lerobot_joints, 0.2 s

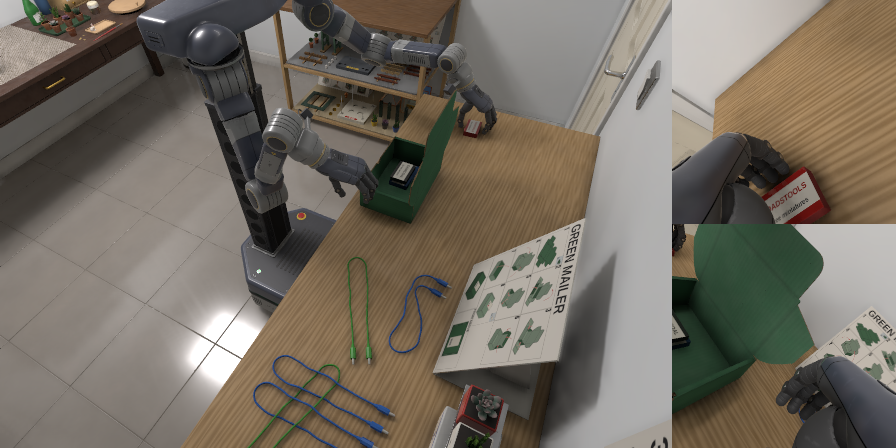R joints 30 32 -7 119 38 -111 -21, 451 -246 169, 12 6 -99, 90 42 14, 42, tips 15 18 124, 21 75 125, 4 75 125, -12 76 122, -27 77 110. L joints 53 51 -66 78 37 -65 16, 602 319 19, 0 0 -100, -100 -4 0, 62, tips 15 -8 124, 21 -85 126, 4 -85 125, -12 -85 122, -27 -88 109. Torso joints 633. Base. Camera 756 -826 848, -34 54 -77, 88 48 -5
{"right_j1.pos": 30.1, "right_j2.pos": 31.9, "right_j3.pos": -7.0, "right_j4.pos": 119.0, "right_j5.pos": 38.4, "right_j6.pos": -111.1, "right_j7.pos": -20.7, "right_grip.pos": 44, "right_thumb_x.pos": 15.3, "right_thumb_y.pos": 18.0, "right_thumb_z.pos": 124.3, "right_index_x.pos": 21.3, "right_index_y.pos": 75.1, "right_index_z.pos": 125.2, "right_middle_x.pos": 4.4, "right_middle_y.pos": 75.2, "right_middle_z.pos": 125.1, "right_ring_x.pos": -12.2, "right_ring_y.pos": 75.8, "right_ring_z.pos": 121.7, "right_little_x.pos": -27.4, "right_little_y.pos": 77.2, "right_little_z.pos": 109.6, "left_j1.pos": 53.1, "left_j2.pos": 51.3, "left_j3.pos": -66.0, "left_j4.pos": 78.1, "left_j5.pos": 36.6, "left_j6.pos": -64.9, "left_j7.pos": 15.9, "left_grip.pos": 65, "left_thumb_x.pos": 15.3, "left_thumb_y.pos": -7.9, "left_thumb_z.pos": 124.3, "left_index_x.pos": 21.2, "left_index_y.pos": -85.5, "left_index_z.pos": 125.5, "left_middle_x.pos": 3.8, "left_middle_y.pos": -85.2, "left_middle_z.pos": 125.4, "left_ring_x.pos": -12.3, "left_ring_y.pos": -85.4, "left_ring_z.pos": 121.8, "left_little_x.pos": -27.4, "left_little_y.pos": -88.0, "left_little_z.pos": 109.1, "t1.pos": 632.9, "forward.pos": 0.0, "left.pos": 0.0, "turn_left.pos": 0.0}

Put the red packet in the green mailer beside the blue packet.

{"right_j1.pos": 30.1, "right_j2.pos": 31.9, "right_j3.pos": -7.0, "right_j4.pos": 119.0, "right_j5.pos": 38.4, "right_j6.pos": -111.1, "right_j7.pos": -20.7, "right_grip.pos": 43, "right_thumb_x.pos": 15.4, "right_thumb_y.pos": 18.1, "right_thumb_z.pos": 124.3, "right_index_x.pos": 21.3, "right_index_y.pos": 75.2, "right_index_z.pos": 125.1, "right_middle_x.pos": 4.5, "right_middle_y.pos": 75.3, "right_middle_z.pos": 125.1, "right_ring_x.pos": -12.2, "right_ring_y.pos": 75.2, "right_ring_z.pos": 121.8, "right_little_x.pos": -27.4, "right_little_y.pos": 77.4, "right_little_z.pos": 109.6, "left_j1.pos": 53.1, "left_j2.pos": 51.3, "left_j3.pos": -65.9, "left_j4.pos": 78.1, "left_j5.pos": 36.5, "left_j6.pos": -64.8, "left_j7.pos": 16.0, "left_grip.pos": 63, "left_thumb_x.pos": 15.4, "left_thumb_y.pos": -10.4, "left_thumb_z.pos": 124.3, "left_index_x.pos": 21.2, "left_index_y.pos": -83.5, "left_index_z.pos": 125.5, "left_middle_x.pos": 3.8, "left_middle_y.pos": -83.1, "left_middle_z.pos": 125.4, "left_ring_x.pos": -12.3, "left_ring_y.pos": -83.5, "left_ring_z.pos": 121.8, "left_little_x.pos": -27.4, "left_little_y.pos": -85.5, "left_little_z.pos": 109.1, "t1.pos": 632.9, "forward.pos": 0.0, "left.pos": 0.0, "turn_left.pos": 0.0}
